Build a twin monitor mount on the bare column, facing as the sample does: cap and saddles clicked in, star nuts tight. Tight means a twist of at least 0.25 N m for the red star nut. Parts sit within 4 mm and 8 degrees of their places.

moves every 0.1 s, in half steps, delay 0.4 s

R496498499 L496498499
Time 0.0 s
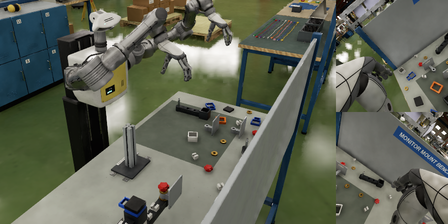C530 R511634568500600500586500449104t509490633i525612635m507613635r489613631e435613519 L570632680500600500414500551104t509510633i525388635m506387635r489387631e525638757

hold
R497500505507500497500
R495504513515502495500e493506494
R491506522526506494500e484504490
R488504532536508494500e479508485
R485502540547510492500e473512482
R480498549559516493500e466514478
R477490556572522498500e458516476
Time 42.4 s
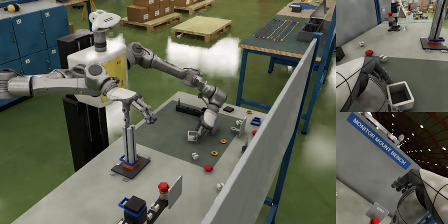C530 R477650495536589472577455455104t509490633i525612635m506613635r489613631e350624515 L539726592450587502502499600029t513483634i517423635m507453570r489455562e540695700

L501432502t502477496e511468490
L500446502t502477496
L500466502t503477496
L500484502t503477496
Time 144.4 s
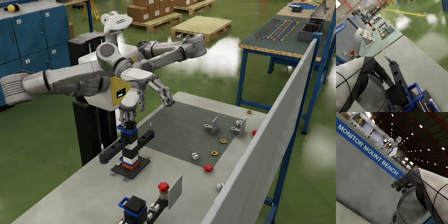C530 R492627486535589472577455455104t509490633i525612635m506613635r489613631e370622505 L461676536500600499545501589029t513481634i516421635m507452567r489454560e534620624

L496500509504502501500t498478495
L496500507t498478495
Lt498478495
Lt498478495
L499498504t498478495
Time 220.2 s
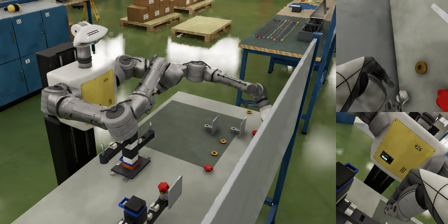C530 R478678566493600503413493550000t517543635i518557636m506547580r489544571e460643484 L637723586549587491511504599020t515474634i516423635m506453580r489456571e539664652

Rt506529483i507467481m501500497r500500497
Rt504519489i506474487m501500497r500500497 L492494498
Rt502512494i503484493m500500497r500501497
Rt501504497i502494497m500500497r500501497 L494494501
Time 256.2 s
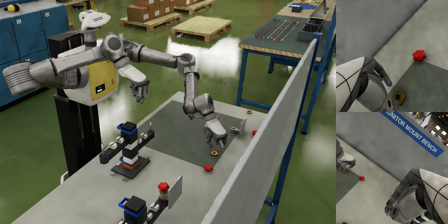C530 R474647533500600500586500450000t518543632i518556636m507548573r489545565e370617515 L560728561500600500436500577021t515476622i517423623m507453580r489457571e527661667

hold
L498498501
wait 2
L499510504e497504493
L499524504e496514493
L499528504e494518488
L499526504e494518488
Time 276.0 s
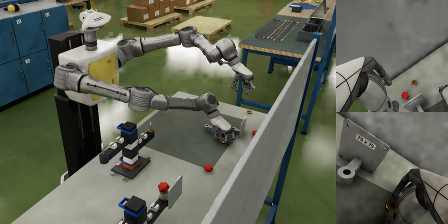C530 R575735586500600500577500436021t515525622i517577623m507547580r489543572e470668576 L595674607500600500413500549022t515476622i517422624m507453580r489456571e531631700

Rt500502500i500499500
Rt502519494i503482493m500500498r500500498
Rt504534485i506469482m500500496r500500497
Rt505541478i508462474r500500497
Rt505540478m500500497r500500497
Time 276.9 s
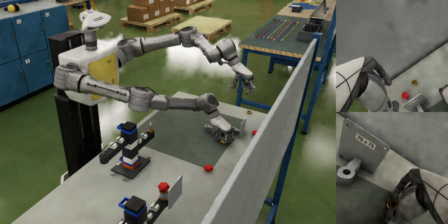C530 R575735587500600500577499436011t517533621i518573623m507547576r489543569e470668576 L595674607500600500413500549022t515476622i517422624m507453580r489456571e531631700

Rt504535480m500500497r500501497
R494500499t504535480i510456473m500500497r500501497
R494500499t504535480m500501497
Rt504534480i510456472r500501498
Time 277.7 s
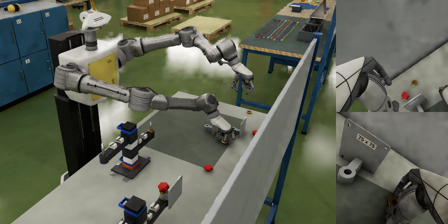C530 R575735587500600500577500436009t518537621i517577622m507547569r489545562e470668576 L595674607500600500413500549022t515476622i517422624m507453580r489456571e531631700

R495492497t503534481
R489466495500500500500t503534481
R480436489t503534480e495458468
R460414478t503533481e481442438
R440404466500498500500t503533481e468434415
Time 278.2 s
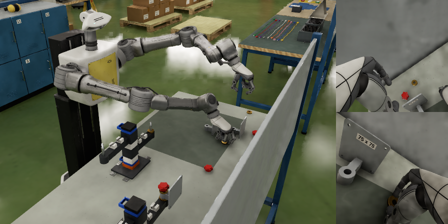C530 R575735587500600500577500436009t518537621i517577622m507549568r489547560e470668576 L595674607500600500413500549022t515476622i517422624m507453580r489456571e531631700

R424410454502496500500t503533481
R418416448t503533481
R412424447501496502500t503533481
R408432446t503533481
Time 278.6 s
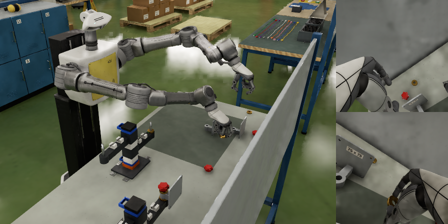C530 R569721583501600499577499437009t518538621i517578622m507549568r489547560e467660566 L595674607500600500413500549022t515476622i517422624m507453580r489456571e531630700

R404440443501496502500t503533481e427458424
R403444441501496502500t502533481e417458425
R401448440t502533481e413464433
R401452440500496502500t502533481e409470440
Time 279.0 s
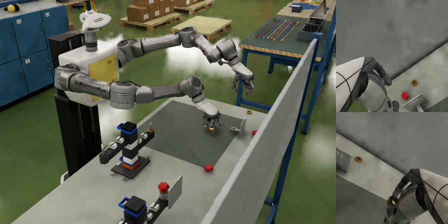C530 R552704572502600500579499439009t518538621i517578622m507549568r489547560e454647544 L595674607500600500413500549022t515476622i517422624m507453580r489456571e531631700

R401454438t502533481e404472445
R399456438501496502500t502533481e397476449
R397458439501496502500t502533481e393476457
R397460439501496502500t502533481e387478464
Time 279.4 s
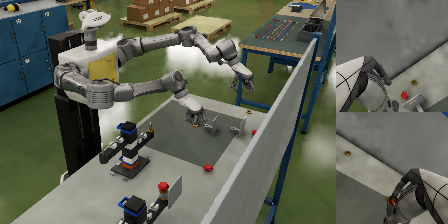C530 R531693560502600500580499441009t518538621i517578622m507549568r489547560e436638527 L595674607500600500413500549022t515476622i517422624m507453580r489456571e531631700

R398464437501496502500t502533481e385476473
R398466437501496502500t502533481 L498498501
R397468439500496502500t502533481
R395470439500496502500t502533481
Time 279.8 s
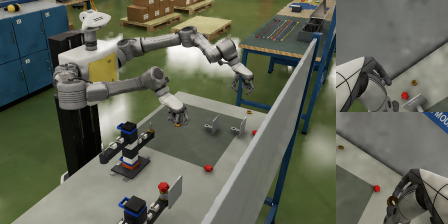C530 R507683544502600500582499443009t518538621i517578622m507549568r489547560e406631514 L595674607500600500413500549022t515476622i517422624m507453580r489456571e531631700

R396472437t502533481
R396474437501496502500t502533481
R395478439t502533481
R397482439500496500500t502533481
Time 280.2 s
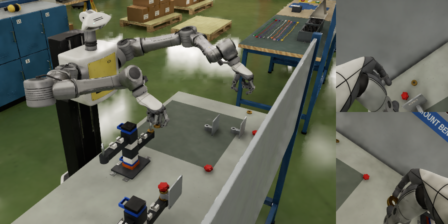C530 R488677532502600500584499446009t518538621i517578622m507549568r489547560e385628511 L595674607500600500413500549022t515476622i517422624m507453580r489456571e531631700

R398486437500496500500t501533481
R399492440500496500500t501533481
R406502445t501533481
R422512455500498502500t501533481
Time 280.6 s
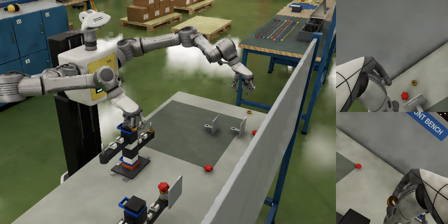C530 R462672517502600501586499449009t518538621i517578622m507549568r489547560e350626516 L595674607500600500413500549022t515476622i517422624m507453580r489456571e531631700

R446522469500498502500t501533481
R467526482t501533481
R485516492t501533481
Rt501533481
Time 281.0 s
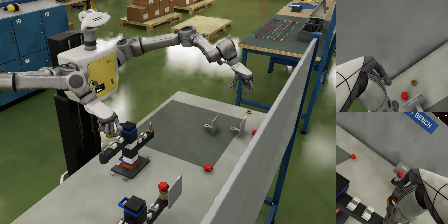C530 R444672505502600501587499450009t518538621i517578622m507549568r489547560e333624524 L594674607500600500413500549022t515476622i517422624m507453580r489456571e531631699

Rt501533481
Rt501533481
R499498504t501533481
Rt501533481
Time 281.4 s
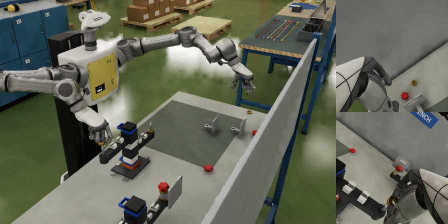C530 R438677501501600501587499451009t518538621i517578622m507549568r489547560e327624528 L595674607500600500413500549022t515476622i517422624m507453580r489456571e531631699

R499498504502500499500t501533481
R501500504507500497500t500533481
R501504504t500533481
R501510504t500533481
R499512504t500533481
R499512504t500533481
R499514504t500533481
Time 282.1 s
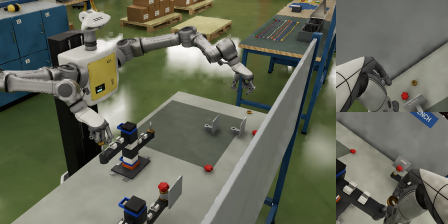C530 R438677502502600504587500451009t518538621i517578622m507549568r489547560e327624528 L595674607500600500413500549022t515476622i517422624m507453580r489456571e531631699

R499518504t500533481
R499520504505498497500t500533481
R500520502510498494500t500533481
R498520501510500494500t500533481
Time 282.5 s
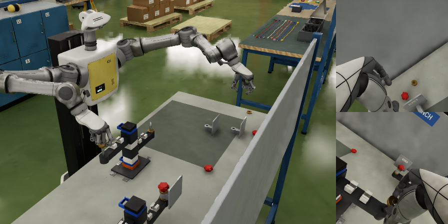C530 R438680502502600504587500451009t518538621i517578622m507549568r489547560e327624528 L595674607500600500413500549022t515476622i517422624m507453580r489456571e531631699

R498522501t499533481i509455471
R498522501502500499500t499533481
R499526504t499533480
R501522502t499532481
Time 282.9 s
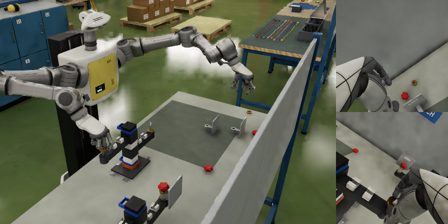C530 R439685502504600508588500452009t518538621i517577622m507549568r489547560e327624528 L595674607500600500413500549022t515476622i517422624m507453580r489456571e531631699

R500512502t499532481
Rt499532481
Rt499532481
Rt499532481
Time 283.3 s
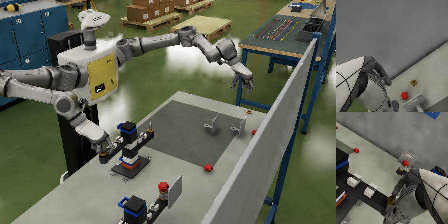C530 R438690502506599511588500452008t518538621i519577622m507549567r489547560e327625528 L595674607500600500413500549022t515476622i517422624m507453580r489456571e531631699

Rt499532481i507455472
R501506506t500530484i507458476
Rt499514494i502479493
Rt500500499i501500500
R501506506500500502500t500500499i500501500
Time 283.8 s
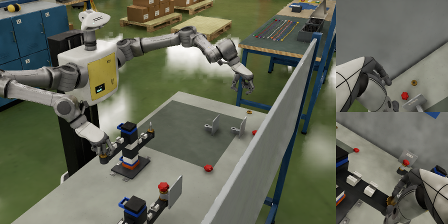C530 R438691502507599511587499452009t518538621i519577622m507549567r489547560e327625528 L594674607500600500413500549022t515476622i517422624m507453580r489456571e531631699

Rt500500499i500502500
Rt500499500i500503500
Rt500498501i500503501
Rt499496501i500505503
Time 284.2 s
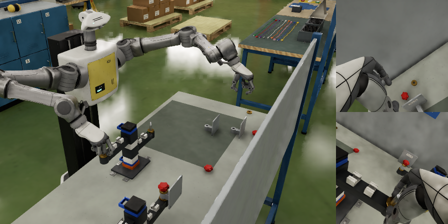C530 R438691502507599511587499451009t518537621i519576622m507549566r489547560e327625528 L594674607500600500413500549022t515476622i517422624m507453580r489456571e531631699

Ri500503502
Rt500498500i500501501
Ri500499499
Ri500498498
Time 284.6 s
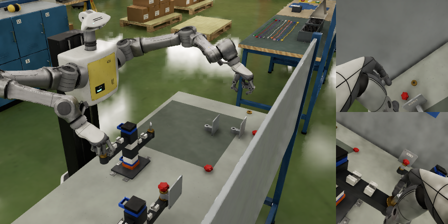C530 R438691502507599511587500451013t517536621i519580622m507549566r489547560e327625528 L595674607500600500413500549022t515476622i517422624m507453580r489456571e531631699

Ri500497498
Ri500497499
hold
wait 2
Ri500498500m500501500 Lt499502502i500497503m500500503r500500501
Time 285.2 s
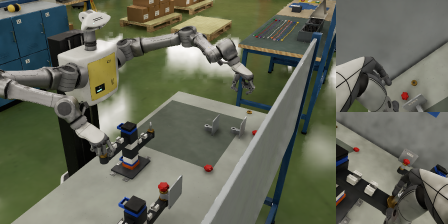C530 R438692502506599511587500451015t517533621i519579622m507549567r489547560e327625528 L595674607500600500413500549022t515476622i517422624m507453580r489456571e531631699

Lt497510509i501486510m499497520r500502513
Lt495523512i503474511m498475544r499495537
Rm500500501 Lt495529508i504472506m499449548r497458556
Ri500498499 Li506485502m501440531r500438545
Rm500499501 Lt498511498i505493499m502464509r500445520
Lt499505499m501481501r500472502
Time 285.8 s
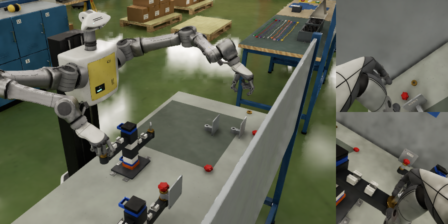C530 R438692502506599511587500451015t517533621i519579622m507550566r489547560e327625528 L595674607500600500413500549034t514483629i517411632m506452594r489459580e531631699

Lm500493500r500485498
Li501496499
R501490506 L499506504t501495501i501498500m500504500r500501499
R501468506 L499530504t501492501i501502500m500508500r500509500
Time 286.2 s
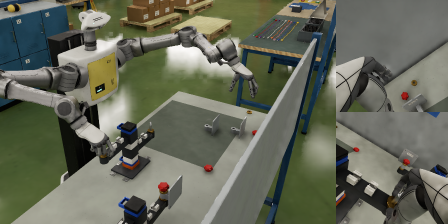C530 R438692502506599511587500451014t517533621i519578622m507549566r489547560e327625528 L595674607500600500413500549100t509508633i524390636m506393635r488398633e531631699

R503438507 L499560504t502490501i500507500m500510500r500512500
R509412512498500501500t500499500m500500502r500499501 L499588504t502490500i500509500m500510500r500505500
R523402524498500501500t499497500i499500501m500499504r500499503 L500606502t501497500i500508500m500504500r500505500e509552498
R542412541495500503500t499493500m500499506r500498506 L500614502t500497500i500503500m500504500e507554497
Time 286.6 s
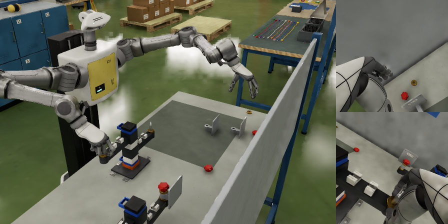C530 R438690502506599512587500451014t517533621i519578622m507549567r489547560e327625528 L595675607500600500413500549101t509507634i525390636m506390636r488391631e531631700

R560424553493502504500t499492501i499500502m500500506r500497507 L498612501t500499500i500499500m500500499
R569434563493502504500i499500501m500500506r500498507e580494457 L500602502t501480500i499508501m500505500
R573442566493500504500m500499506e590486459 L500588502t500500499i500500499m500501500
R574446569493500504500r500500503 L497570503t500494500i500502500m500503500
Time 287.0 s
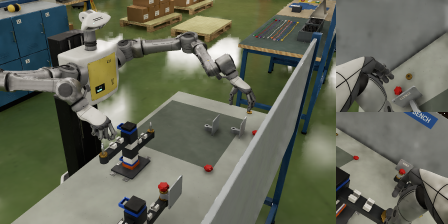C530 R442672505506599510587500451015t517531621i519577622m507548570r489546562e328624528 L595696607500600500413500549081t511498634i525401636m506400636r488400631e533640700

R572450568493502503500t500499500m500499503 L497548503t499509499i501497499m500499500
R568454563493502503500i500501500 L499522504t499505500
R557460554495500503500m500500501
R545466543498500501500
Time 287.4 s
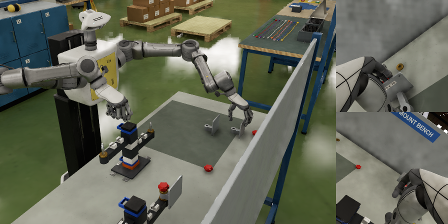C530 R459657520502600504587500450021t515525622i517577623m507547579r489543570e348622518 L594719606500600500413500549071t512491634i525403636m506403635r489402631e534653700

R530474530
R513486515498500500500
hold
hold
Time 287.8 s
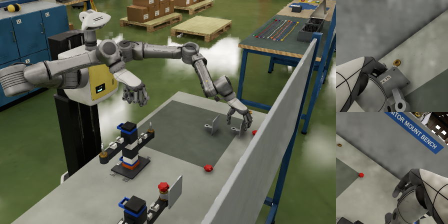C530 R472649531500600500586500449022t515524622i517578623m507547580r489543571e367618515 L595722607500600500413500549077t511496634i525402635m506403635r489402631e534655700

hold
hold
hold
R499498504
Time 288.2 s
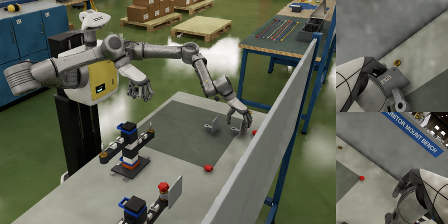C530 R474647533500600499586500449022t515524622i517578623m507547580r489543571e370617515 L594722607500600500413500549077t511496634i525402635m506403635r489402631e534655700

R501498504
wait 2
L498512500
L498524500
L500526502
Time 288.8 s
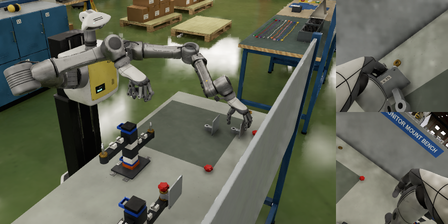C530 R475647533500600499586500449022t515524622i517578623m507547580r489543571e371617515 L595722607500600500413500549077t511496634i525402635m506403635r489402631e534655700

L499522504
L498516501
L498508501
L500504502
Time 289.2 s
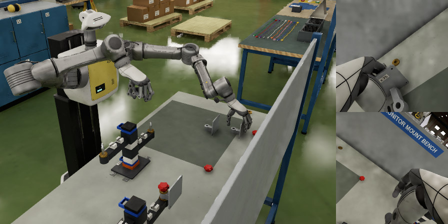C530 R475647533500600499586500449022t515524622i517578623m507547580r489543571e371617515 L595725606500600500413500549077t511496634i525402635m506403635r489402631e534658699

Li499501500
hold
L498498501
Lt500499500i500502500m500502500r500502500
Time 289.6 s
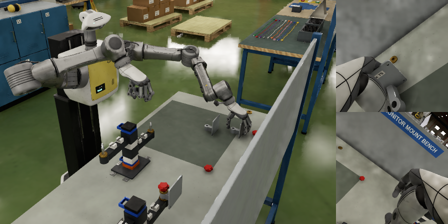C530 R475647533500600499586500449022t515524622i517578623m507547580r489543571e370617515 L595728606500600500413500549077t511496634i525402635m506403635r489402631e534660699

Lt501496500i501505500m500505500r500505500
Lr500505500
Lt501496500i500505500m500505500r500505500
Lt501496500i500501500m500505500r500505500
Lt501496500m500505500r500505500
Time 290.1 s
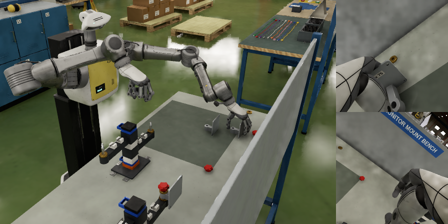C530 R475647533500600499586500449022t515524622i517578623m507547580r489543571e370617515 L595729606500600500413500549075t511496634i524404635m506404635r489403631e534660699

Lt500501500m500505500r500505500
Lm500505500r500505500
Lm500505500r500505500
Lt501492500i500504500m500501500r500502500
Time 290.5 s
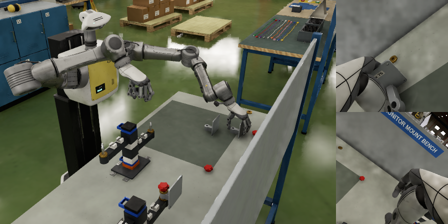C530 R475647533500600499586500449022t515524622i517578623m507547580r489543571e370617515 L595729606500600500413500549065t512491634i525408635m506411635r489411631e534660699

Lt502476498i499512500m500503499r500502500
Lt503463494i499518498m500507498r500504499
Lt503463493i499516498m500511497r500506499
Lt503462492i499517497m500516497
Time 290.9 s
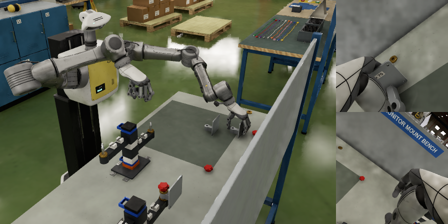C530 R475647533500600499586500449022t515524622i517578623m507547580r489543571e370617515 L595729606500600500413500549065t511493634i525408635m506415636r489415631e534660699

Lt503462491i499517497
Lt503462491
Lt503462491
L498494501t503462491
